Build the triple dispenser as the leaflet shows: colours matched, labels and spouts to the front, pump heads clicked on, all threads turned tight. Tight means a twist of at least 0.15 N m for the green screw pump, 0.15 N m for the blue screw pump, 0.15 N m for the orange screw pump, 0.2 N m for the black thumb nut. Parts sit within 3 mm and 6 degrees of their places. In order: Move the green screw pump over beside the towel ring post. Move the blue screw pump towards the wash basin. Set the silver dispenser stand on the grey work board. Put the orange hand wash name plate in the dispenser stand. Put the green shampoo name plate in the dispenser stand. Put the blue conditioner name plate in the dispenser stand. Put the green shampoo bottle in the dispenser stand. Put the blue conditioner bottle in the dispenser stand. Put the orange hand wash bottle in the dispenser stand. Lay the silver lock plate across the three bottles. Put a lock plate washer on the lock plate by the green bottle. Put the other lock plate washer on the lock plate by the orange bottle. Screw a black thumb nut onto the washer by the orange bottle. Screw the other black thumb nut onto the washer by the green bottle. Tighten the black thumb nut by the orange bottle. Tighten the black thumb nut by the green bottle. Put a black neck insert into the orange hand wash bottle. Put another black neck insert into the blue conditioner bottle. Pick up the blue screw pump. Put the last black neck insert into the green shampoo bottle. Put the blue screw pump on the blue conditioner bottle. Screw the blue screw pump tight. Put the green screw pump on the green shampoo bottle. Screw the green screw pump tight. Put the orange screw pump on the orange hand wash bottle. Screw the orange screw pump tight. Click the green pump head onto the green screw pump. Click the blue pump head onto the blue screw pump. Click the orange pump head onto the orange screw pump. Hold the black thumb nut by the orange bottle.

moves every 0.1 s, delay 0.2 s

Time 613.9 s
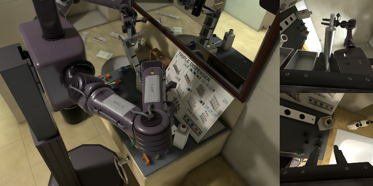C547 R536710400530595495573473437040e511628332 L494688519505513401476404486016e417639555

L497461501499496499500
L498463501499495498500
L499467501499495498500
L500473501499494499500
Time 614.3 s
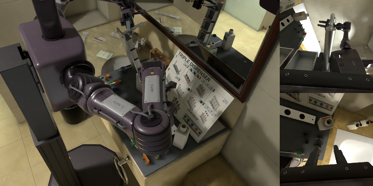C547 R536710400531595495573473437040e511628332 L493676520509513401478404485016e411637556

L501476500500493499500
L501479500501492499500e488516501
L501481501502491499500
L501484501502490499500
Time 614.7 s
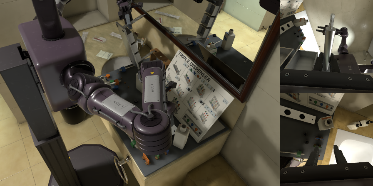C547 R536710400530595495573473437040e511628332 L494667521521515403480404481016e401643557

L502484500502489499500
L502484500502489499500
L502484500502489499500
L502485501501489498500
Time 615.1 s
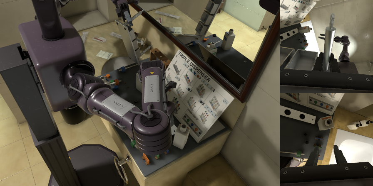C547 R536710400531595495573473437040e511628332 L495665522535518408485404475016e393648556

L502486501501489498500
L502486501501489498500
L502485501501489498500
L501486502501489498500
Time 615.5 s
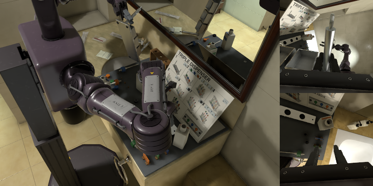C547 R536710400530595495573473437040e511628332 L496663524550520416490405472016e383649554

L501486502500489498500
L501486502500489498500
L502487502501489498500
L502487503502489499500
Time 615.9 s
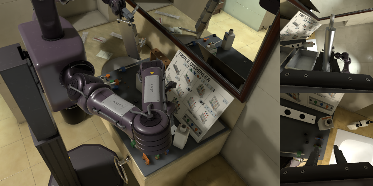C547 R536710400531595495573473437040e511628332 L497661525563520425496404471016e374647551

L501488504501489499500
L501488504501489499500
L501489504501489500500
L501488504501489500500
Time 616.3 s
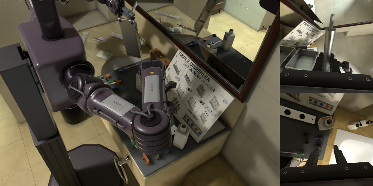C547 R536710400530595495573473437040e512628333 L499659527575521438502405470016e368643548

L501489504502489500500
L500490504502489500500
L500489505502489499500
L500489505501490499500
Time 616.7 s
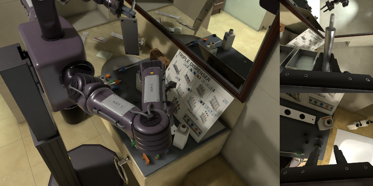C547 R536710400531595495573473437040e512628333 L500659530584524452510405469016e363640545

L501490505502490500500
L501490504502489500500
L500489504502488499500
L499489504501489498500
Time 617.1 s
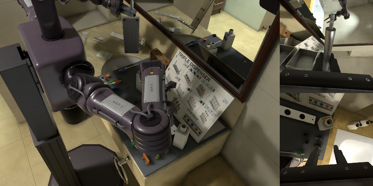C547 R536710400531595495573473437040e512628333 L501658534591527467517406470016e361638543

L500489505501489497500
L500489505501489497500
L500488505501489496500
L500488504501490495500
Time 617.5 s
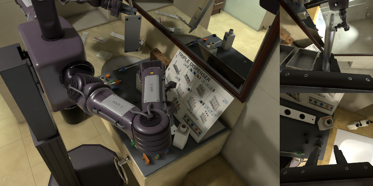C547 R536710400531595495573473437040e512628333 L502658537595526485521406473016e358637542

L500488503501490495500
L500488504501490495500
L499487503501490494500
L499487502501492493500
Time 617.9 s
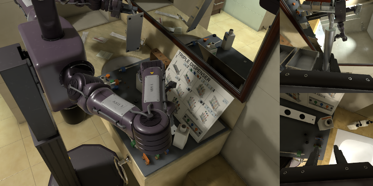C547 R536710400531595495573473437040e512628333 L503657540598522501521405477016e358636541

L500488501501494494500
L500489500501496495500
L499488499501497495500
hold
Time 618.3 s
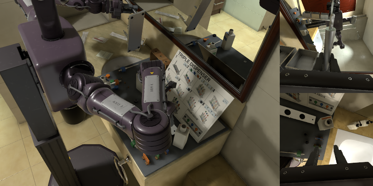C547 R536710400531595495573473437040e512628333 L503656543598516513519404479016e359636542

L498489496502500497500
hold
hold
hold
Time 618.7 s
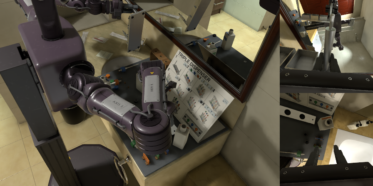C547 R536710400530595495573473437040e512628333 L503656543598514515517404478016e359637542

hold
L499488497
L500487497
L500487496
L499488496
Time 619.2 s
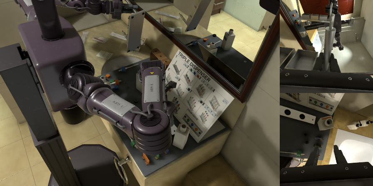C547 R536710400531595495573473437040e512628333 L503656543598514515517404478016e359637542

hold
hold
B499499500
B494494500
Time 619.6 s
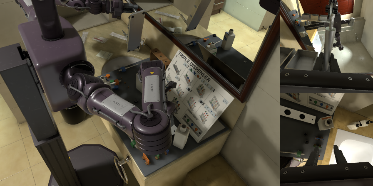C547 R536710400530595495573473437040e512628333 L503655543598514515517404478016e359637542

B485487500
B475479500
B466471499
B460465499
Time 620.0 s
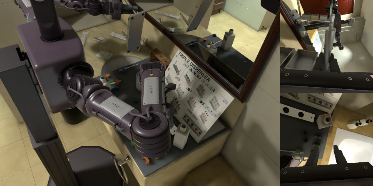C547 R534711396530595494573473437040e510628328 L502656539598514516518404478016e358637538

B455462500
B453460500
B453459500
B456461500
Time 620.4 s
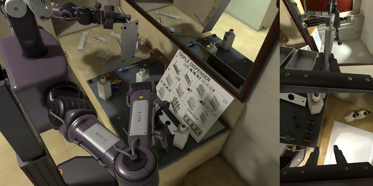C547 R526710371531595495573473437040e502629306 L494655513598514515517404478016e350637517

B460465500
B465470499
B472477499
B481484500
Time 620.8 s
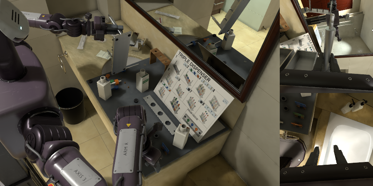C547 R518710347531595495573473437040e494628283 L485655490598514515517404478016e342637492

B491492500
hold
hold
hold
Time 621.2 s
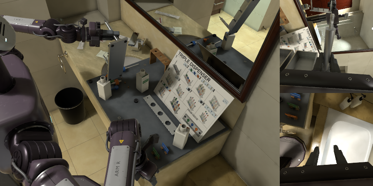C547 R514711337530595495572473436040e490628271 L483655480598514515517404478016e339637481

hold
hold
hold
hold
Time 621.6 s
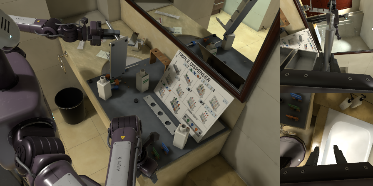C547 R515710339530595494572473437040e490628272 L483656483598514515517404478016e338637481

hold
hold
L498495498501500499500
L498496496
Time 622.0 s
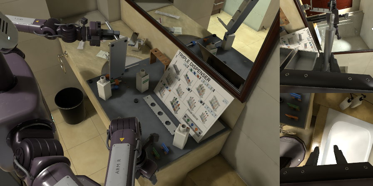C547 R515710339530595494572473437040e490628271 L483655481598514515517404479016e338637481

L500498494
L502502492
L504509492
L503516494
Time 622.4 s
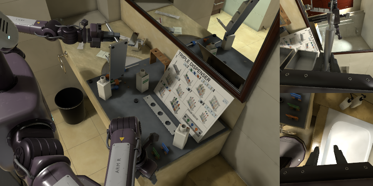C547 R514710339531595494572473437040e490628271 L483658481598515515518404478016e339637482

L502518495
L499519496
L498519496
L498518496
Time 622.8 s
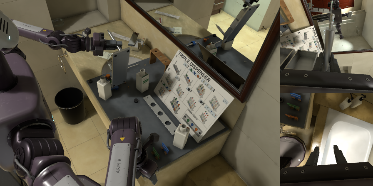C547 R515711339530595494572473437040e490628271 L485670480598515515518404478016e343640485

L498518496
L499518497
L500519497500500499500
L503518497501499501500
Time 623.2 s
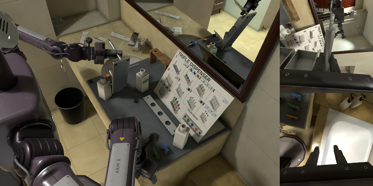C547 R515710339531595494572473437040e490628271 L485683479598515515518404478016e346645487

L507516495502499502500
L510511492503499503500
L512507488505499504500
L513502483507499503500
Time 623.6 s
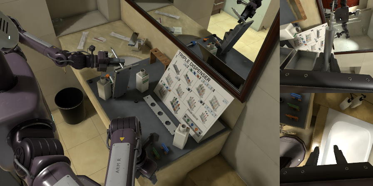C547 R515710339530595494572473437040e490628271 L488696478597520516524406476016e353653489

L511503478509500504500
L512507476509502505500
L513508476508502505500
L512510477508502506500e526518501
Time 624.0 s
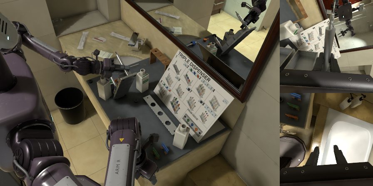C547 R514710338531595495572473436040e490628271 L494699471595524519530411466016e359660491

L511512477508502506500e526517500
L511513478508502506500e527518498
L511514478508502506500
L510515479508502506500
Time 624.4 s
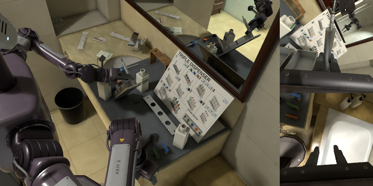C547 R515711338530595495572473436040e490628271 L500704460593530521537420453016e370668491

L509516480508501506500
L509516481508501506500
L508517481508502506500
L507518482508502506500
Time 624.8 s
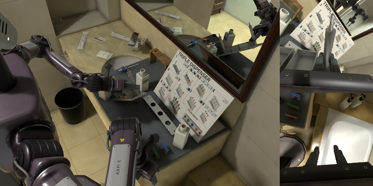C547 R515711338530595495572473436040e490628271 L506712450589537525545433441016e385679488

L507519482508501506500e528509491
L506520483508501506500e529507490
L506520484507501506500e526507489
L505519485507501506500e524507488
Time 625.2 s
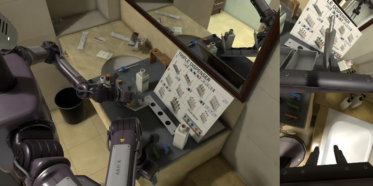C547 R515711338530595495572473436040e490628271 L510720443586542529549445432016e395682484

L503516487506500505500e521505489
L502513490505500503500e516504491
L500509492504501502500e512503492
L499505494502501501500e506503495
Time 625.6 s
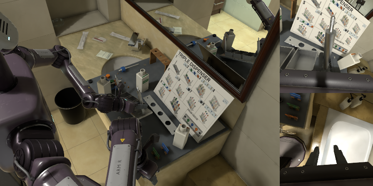C547 R515711338530595495572473437040e490628271 L514729437582546534553458426016e406685479

L498501496501501501500e503502497
Le500502499
L497496498499500499500
hold
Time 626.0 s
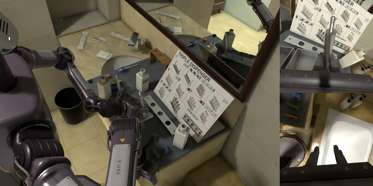C547 R515711338530595495572473437040e490628271 L515732435581547535554463424016e411686477

L497496499
L497496499
L497499498500500500500
L498502496501500500500
L499507494503500501500
L500511492505501502500
L500515491506501503500
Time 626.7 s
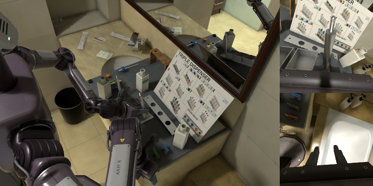C547 R515711338530595495572473436040e490628271 L515734434580547536555466423016e414686475

L500516491507501503500
L500517492507500503500
L500517493507500503500
L500517494506500504500
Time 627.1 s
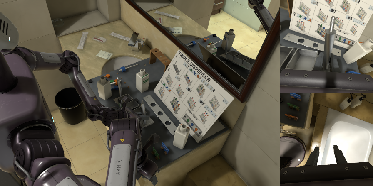C547 R515711338530595495572473436040e490628271 L516741430578548540555477420016e419687470

L500516494506500503500
L499514495505500503500
L499510496504501502500
L498505497502501501500
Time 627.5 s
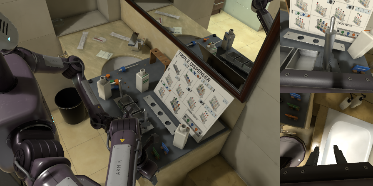C547 R515711338530595495572473436040e490628271 L518750428575548546557490418016e425689463

L498502498501500500500
L498501498501500500500
L498501499
L498501499500500500500
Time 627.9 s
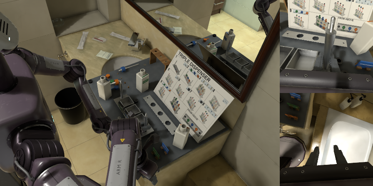C547 R515711338530595495572473437040e490628272 L518755427573548548557497418016e427690460

L498501499500500500500
L498499499
L498499499
hold
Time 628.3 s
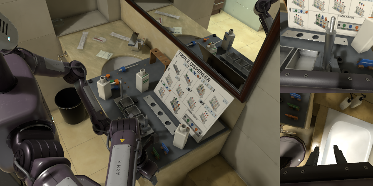C547 R515711338530595495572473436040e490628272 L518757426573548550557499418016e428691458

hold
L497498498
L498499498499500500511
hold
hold
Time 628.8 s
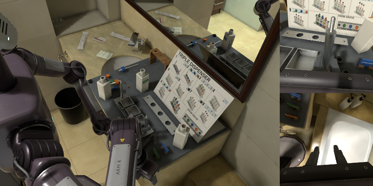C547 R515711338530595495572473437040e490628272 L518757426572548550557499418016e428691458

hold
hold
hold
hold
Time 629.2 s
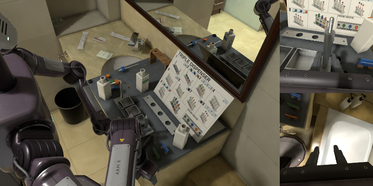C547 R515711338530595495572473436040e490628272 L518756426573548549557499418027e428691458

hold
hold
hold
hold
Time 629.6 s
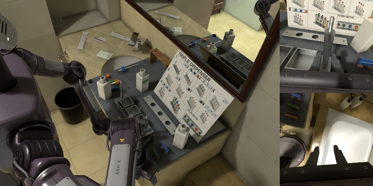C547 R515711338530595495572473436040e490627272 L518757426572548549557498418027e427691458

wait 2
L498500502
L498502503
L498503502
L498501501
hold
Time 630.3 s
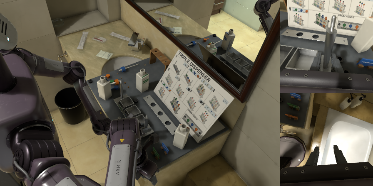C547 R515711338530595495572473436040e490628272 L518757426572548549557498418027e427692458

hold
L499499501
Le506492503
Le511484506
Le511483505
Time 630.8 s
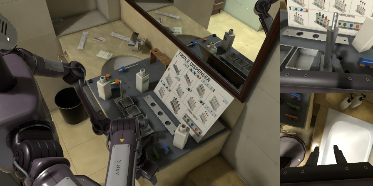C547 R515711338530595495572473436040e490628272 L518758427572548549557498418027e427692458

Le510485504
Le509486503
Le509488501
Le509489499
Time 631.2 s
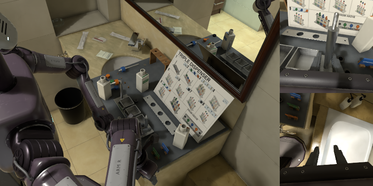C547 R515711338530595495572473436040e491627272 L518758427573548549557498418027e432684461

Le509490497
Le509491495
Le510491494
Le510491493
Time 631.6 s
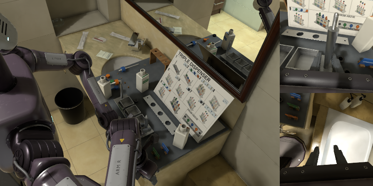C547 R515710338531595495572473436040e490628272 L518758427573548549557499418027e436678460

L499499500e511491490
L499499500e512491487
Le514490484
Le514489483
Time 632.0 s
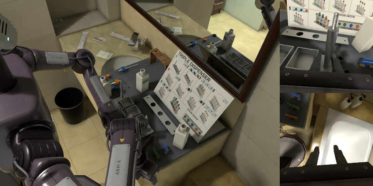C547 R515710338530595495572473436040e490627272 L518758427573548549557498418027e441674457

Le513489482
Le514488479
Le515486475
Le515485472
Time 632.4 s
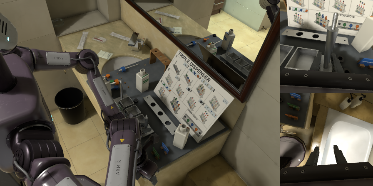C547 R515710338530595495572473436040e491627272 L518758427573548549556498418027e447668450

L496497498e511488477
L489492494e502498494
L480487491e497504507
L472481492499499501500
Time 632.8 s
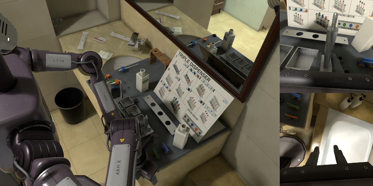C547 R515711338530595495572473436040e490628272 L517757426573548549556499417027e453662440

L469475498499499503500
L469470512498500506500e491488528
L470467524496499507500e500455522
L470465531496498508500e503431514
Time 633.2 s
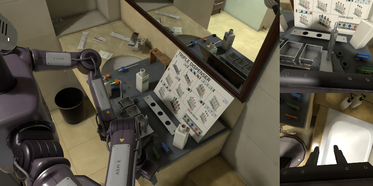C547 R515710338530595495572473437040e491628272 L507750423571551549557499418027e450665447

L469465534497498510500e490433523
L468465535496498510500e475446537
L467465535496499510500e462453544
L467465535496499510500
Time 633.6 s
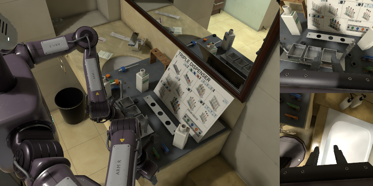C547 R515711338530595495572473436040e490628272 L494735436563562547558502419027e448640457

L468466534495498510500
L468468534495498510500
L466473535495499510500
L463485538495499511500
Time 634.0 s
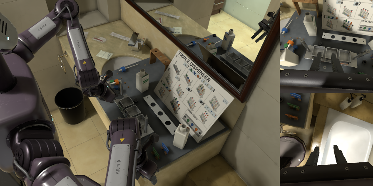C547 R515710338530595495573473437040e490628272 L480720452552573544559505420027e427622477

L461497542495499512500e427506523
L460504543495499512500e429519518
L460507542495499512500e435529512
L460507543495498513500
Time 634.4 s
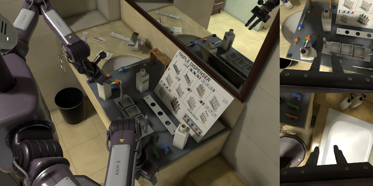C547 R514711338530595495572473436040e490628271 L465713469538584539559510420027e394619490

L461506542495498512500
L464505537496498511500
L469504531497499509500
L478503522498499507500
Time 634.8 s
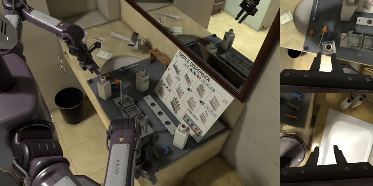C547 R514710338530595495572473437040e490628271 L447716488521592532559514420027e368632493

L487502513499499504500
L495500505500500502500
hold
hold
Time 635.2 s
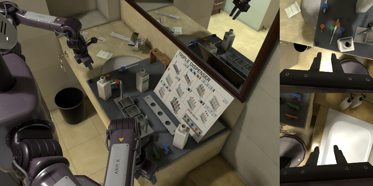C547 R514710338531595495572473437040e490628272 L438718498511595528558517421027e360637492

L499499499
hold
hold
hold
